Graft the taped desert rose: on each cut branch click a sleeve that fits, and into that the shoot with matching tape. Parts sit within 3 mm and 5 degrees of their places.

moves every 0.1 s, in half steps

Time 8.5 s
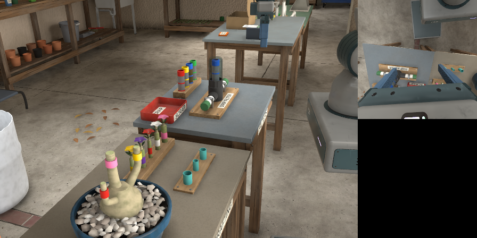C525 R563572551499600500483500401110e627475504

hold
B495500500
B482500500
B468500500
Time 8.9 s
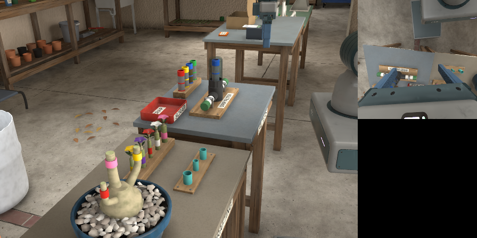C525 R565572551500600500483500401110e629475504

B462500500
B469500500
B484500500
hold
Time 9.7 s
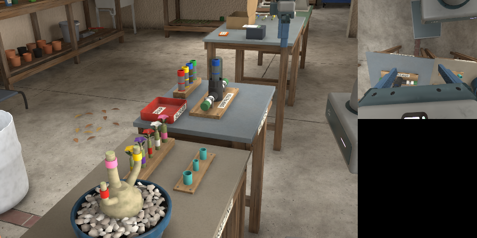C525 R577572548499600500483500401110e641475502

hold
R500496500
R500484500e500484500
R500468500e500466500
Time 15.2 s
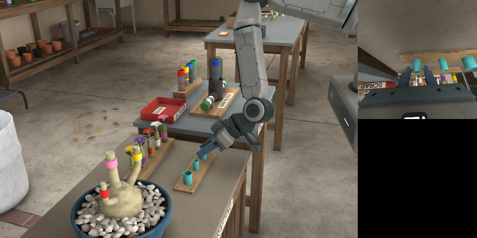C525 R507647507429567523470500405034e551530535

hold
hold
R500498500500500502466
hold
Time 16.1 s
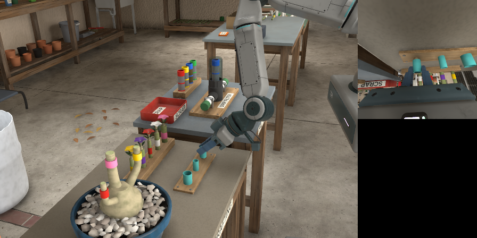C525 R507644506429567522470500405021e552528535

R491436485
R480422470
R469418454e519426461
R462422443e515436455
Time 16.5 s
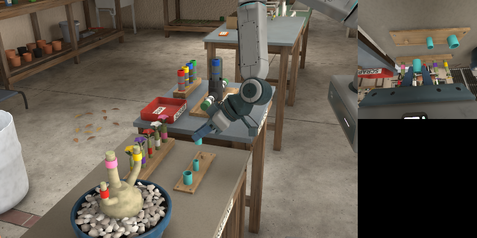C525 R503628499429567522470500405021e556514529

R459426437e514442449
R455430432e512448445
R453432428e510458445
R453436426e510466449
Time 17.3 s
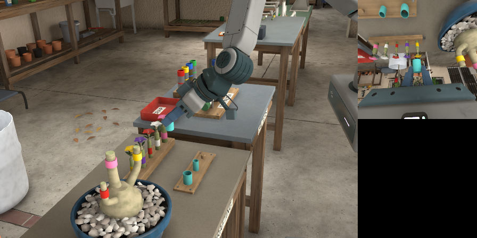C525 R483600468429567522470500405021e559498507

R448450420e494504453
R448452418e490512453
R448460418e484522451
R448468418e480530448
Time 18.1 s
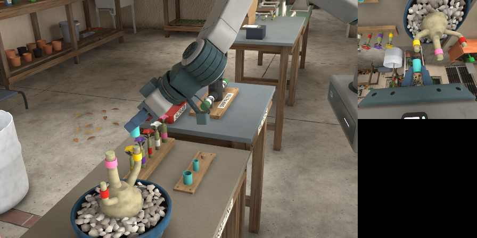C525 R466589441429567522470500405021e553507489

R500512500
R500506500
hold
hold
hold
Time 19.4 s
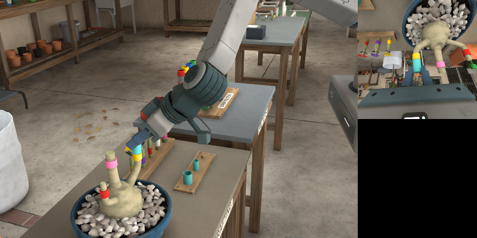C525 R466600440428566522470499405021e550513486

R500538500500500496500
R500540500
hold
hold
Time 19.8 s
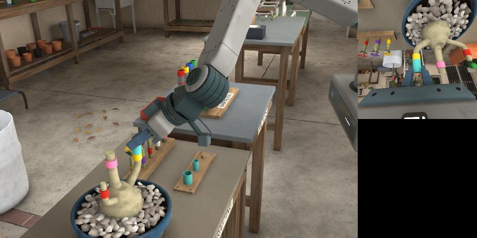C525 R466600440427565523470499405021e550514486

hold
R500518500
R500500500
R500496500
hold
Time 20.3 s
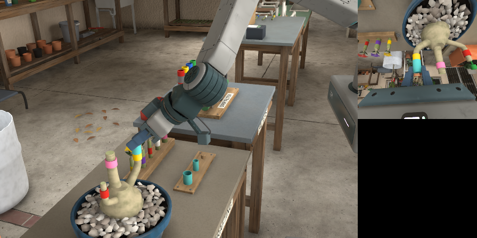C525 R466600440429567522470500405021e550513486

R500494500
hold
hold
R500494500500500500515
hold
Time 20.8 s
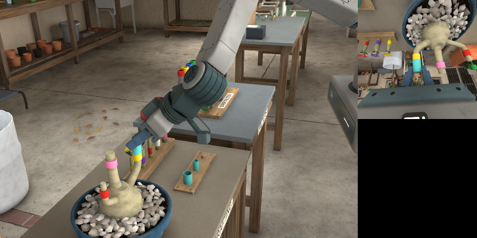C525 R466600440429567522470500405023e550512486

hold
hold
R508494499
R523480494e508484505
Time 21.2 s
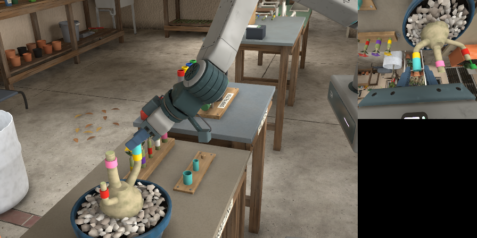C525 R467599439429567522470500405036e551512486

R540470495e515470509
R556472502e521460512
R571486519
R581506538
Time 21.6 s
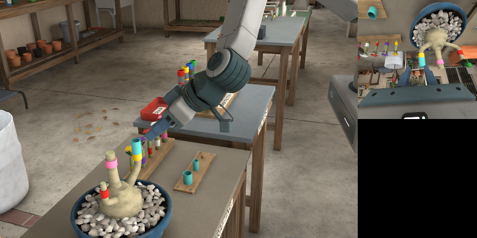C525 R480594441429567522470500405036e555504489

R582528556
R573544566
R565554569e499500534
R557562570e491512535
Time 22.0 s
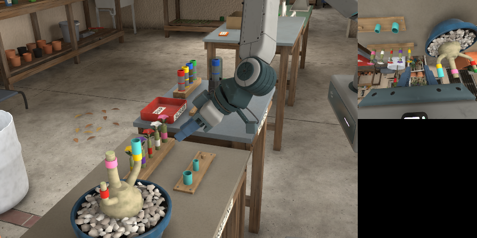C525 R495604455429567522470500405036e558499496

R551566572e487520535
R547568572e483528535
R543572571e477538536
R537574571e475546538
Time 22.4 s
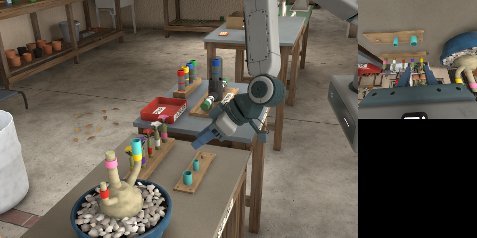C525 R503617469429567522470500405036e554505503

R531576571e473554540
R527578570
R521572564
R512560551
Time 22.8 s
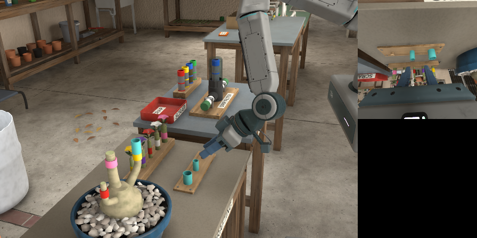C525 R509635485429567522470500405036e549517512

R504540532
R499520514
R498506504
hold
hold
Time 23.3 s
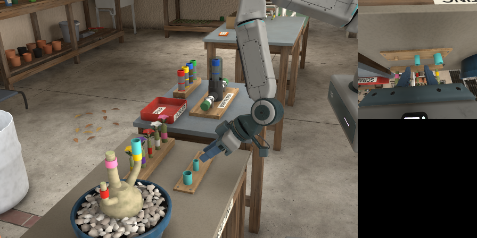C525 R509639488429567523470500405036e548521514

R500500500
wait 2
R484516505500500500494
R467532510e491532511
R461536511
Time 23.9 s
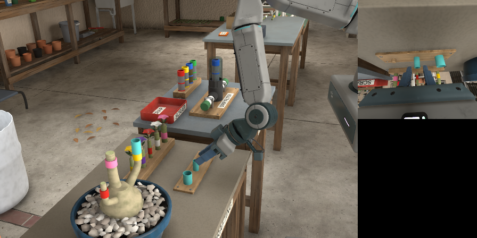C525 R505643489429567523470500405030e547525515

R467530512
R479518506
hold
hold
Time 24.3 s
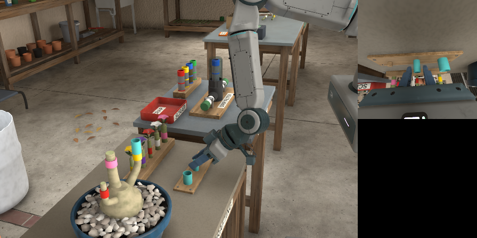C525 R501646490429567523470500405030e545529516

hold
hold
R500500500500500500470
hold
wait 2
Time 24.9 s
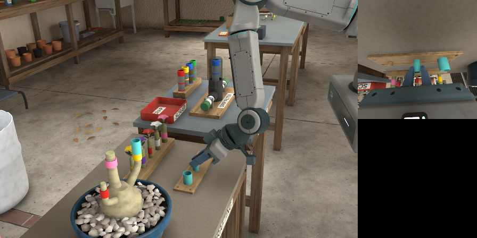C525 R501646490429567523470500405017e545529516

R500496500
R500476500
R498454496
R494434479
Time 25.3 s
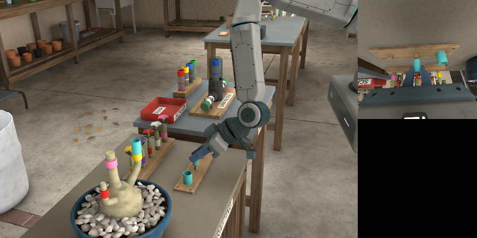C525 R501640489429567523470500405017e547524515

R485422461e524432478
R476420440e523436466
R471424428e520446453
R466430419e516456447
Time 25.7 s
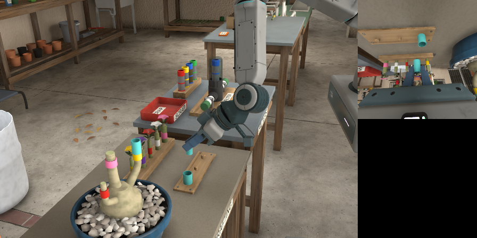C525 R496623476429567522470500405017e552511508

R462434415e514466447
R460438413e512474447
R458442413e508484448
R456446412e506492450
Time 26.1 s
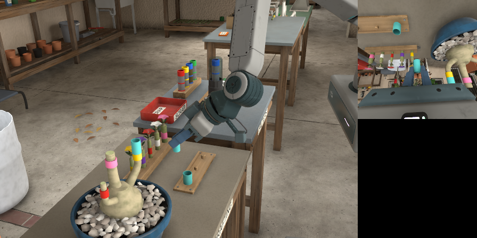C525 R488612460429567522470500405017e554505497

R456448412e502500452
R455450410e498508452
R451452412e496514452
R447456412e492524449
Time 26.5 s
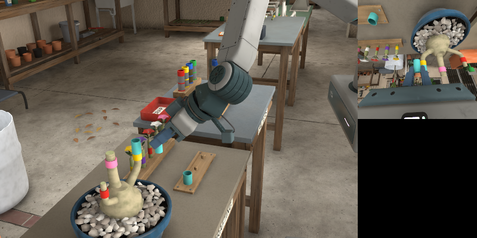C525 R477600438429567522470500405017e554506487

R445458412e490532447
R443462411
R438466413
R432476413
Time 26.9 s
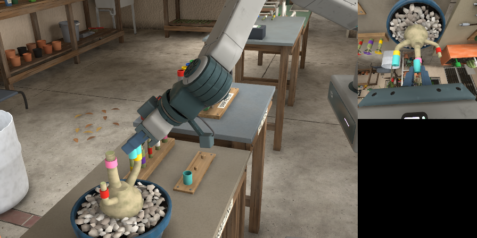C525 R465592420430567522470500405017e552514474

R430486416
R439500433
R452510450
R472516474
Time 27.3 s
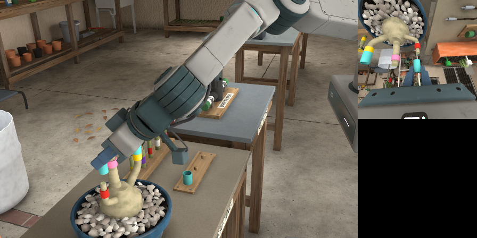C525 R454592407430567522470500405017e551531459

R491516491
R500510502
R500506504
hold
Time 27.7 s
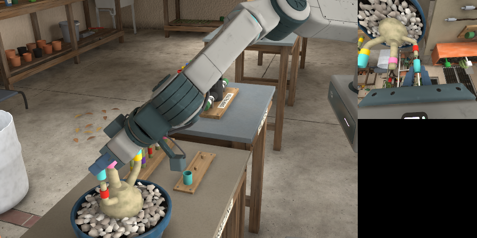C525 R453594406429567522470499405017e551534457

hold
hold
R500510502
R500520502
R500522502
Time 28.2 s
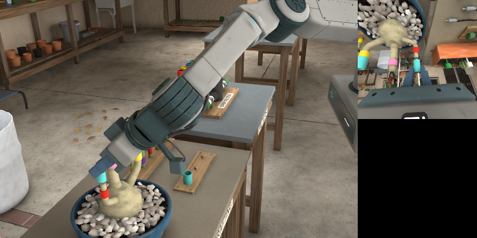C525 R453597406429567522470499405017e550535457

R500518502
R500520502
R500528502
R500534502
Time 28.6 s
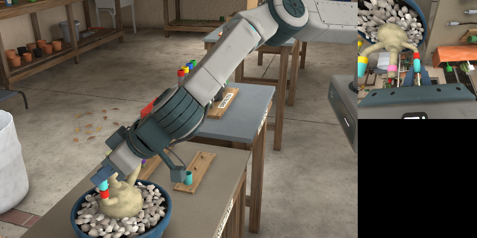C525 R453601406429567522470499405017e550537457

R500538502
R500544502
R498546500502500494500
hold
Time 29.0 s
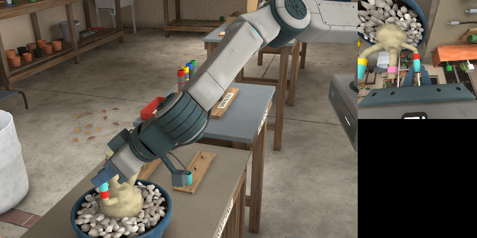C525 R453601406427565522470499405017e550538456

hold
hold
R498520502
R498500502
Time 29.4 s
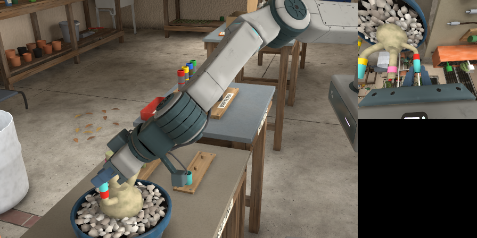C525 R453601406428565523470500405017e550538456

R498496502
hold
R498494502
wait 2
R498494502500500500527
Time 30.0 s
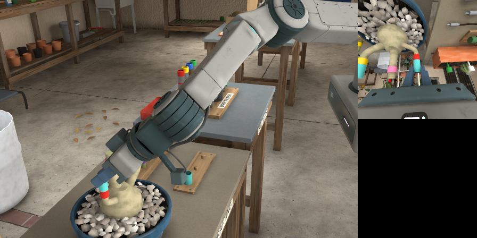C525 R453601406429567522470500405017e550537457

hold
hold
hold
R510494499
